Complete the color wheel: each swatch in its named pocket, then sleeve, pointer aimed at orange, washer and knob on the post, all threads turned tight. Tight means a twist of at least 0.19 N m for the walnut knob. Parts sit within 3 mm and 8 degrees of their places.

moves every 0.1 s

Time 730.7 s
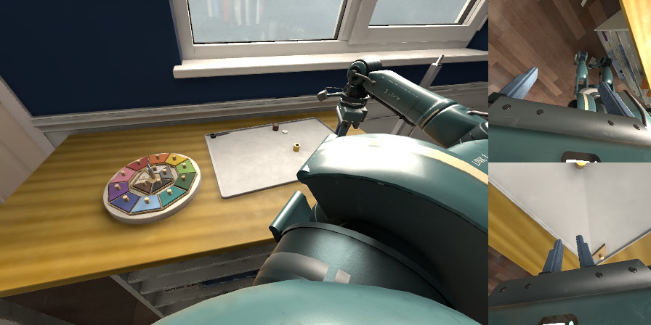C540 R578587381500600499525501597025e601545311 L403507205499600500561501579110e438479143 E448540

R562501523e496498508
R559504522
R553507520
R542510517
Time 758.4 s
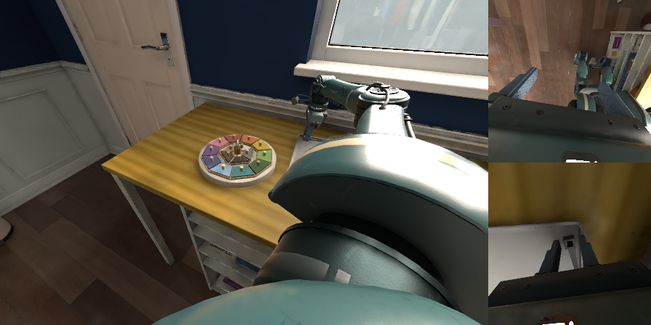C540 R566607419493600502519499598033e572542344 L403507205499600500561501579110e438479143 E448540

R500502500499500500467
R500501500
hold
hold
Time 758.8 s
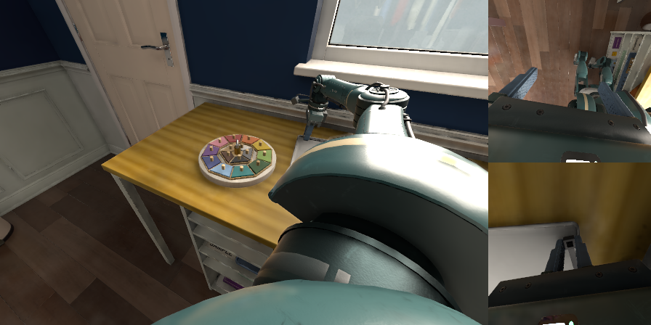C540 R566607419493600502519500598020e571542344 L403507205499600500561501579110e438479143 E448540

hold
hold
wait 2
R501491500
R500479500500499500500
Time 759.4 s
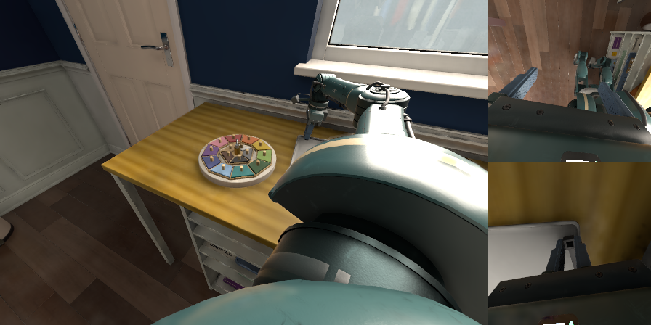C540 R566604419493600501519500598018e571542344 L403507205499600500561501579110e438479143 E448540

R497461499500496500500
R492449496500491499500
R479446490500481498500
R465452483500472498500
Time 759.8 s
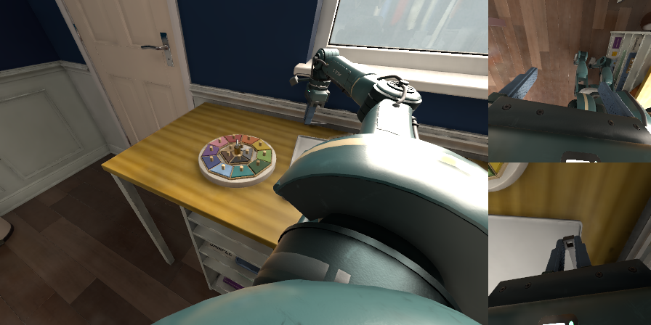C540 R560585416494600500500500600018e573539342 L403507205499600500561501579110e438479143 E448540

R451466478500467498500
R443479474500466498500
R440491472500467499500
R437498471500467499500
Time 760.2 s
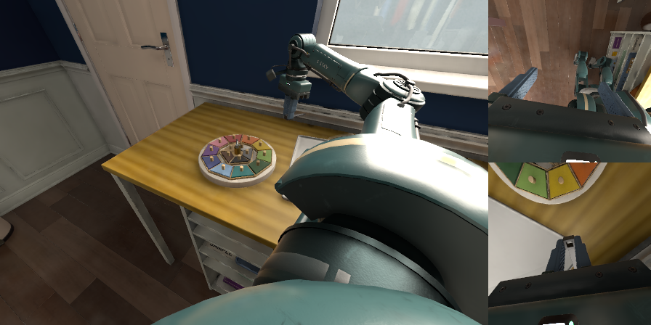C540 R537577406497600499454499589018e574538342 L403507205499600500561501579110e438479143 E448540

R437501471500467499500
R437501471500467499500
R437502471500467499500
R438504472501469499500e476503513
